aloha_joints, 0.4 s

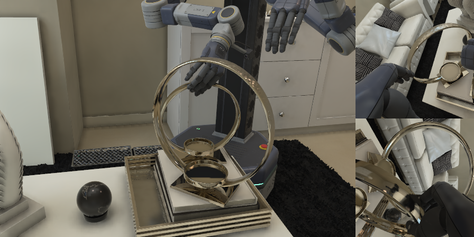R joints -19 75 -83 61 23 -81 31, 559 145 312, 39 -48 -78, 77 64 -2, 6, tips 14 31 124, 21 50 125, 4 52 124, -13 65 121, -28 49 109. L joints 61 69 -47 102 58 -99 18, 498 337 454, 0 0 -100, -100 0 0, 96, tips 15 12 123, 21 -106 124, 4 -106 125, -13 -107 122, -28 -104 102. Torso joints 338. Camera 1323 564 595, -78 -49 -39, -54 84 2
[1.073, 1.208, -0.826, 1.781, 1.005, -1.732, 0.317, 1.00, 0.015, 0.012, 0.123, 0.021, -0.106, 0.124, 0.004, -0.106, 0.125, -0.013, -0.107, 0.122, -0.028, -0.104, 0.102, -0.325, 1.308, -1.456, 1.069, 0.408, -1.407, 0.542, 0.06, 0.014, 0.031, 0.124, 0.021, 0.050, 0.125, 0.004, 0.052, 0.124, -0.013, 0.065, 0.121, -0.028, 0.049, 0.109, 0.338]

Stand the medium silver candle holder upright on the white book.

[1.073, 1.209, -0.826, 1.780, 1.006, -1.732, 0.317, 1.00, 0.015, 0.012, 0.123, 0.021, -0.106, 0.124, 0.004, -0.106, 0.125, -0.013, -0.107, 0.122, -0.028, -0.104, 0.102, -0.323, 1.306, -1.456, 1.068, 0.412, -1.405, 0.539, 0.15, 0.014, 0.026, 0.124, 0.022, 0.057, 0.126, 0.004, 0.057, 0.124, -0.013, 0.069, 0.121, -0.028, 0.054, 0.109, 0.338]
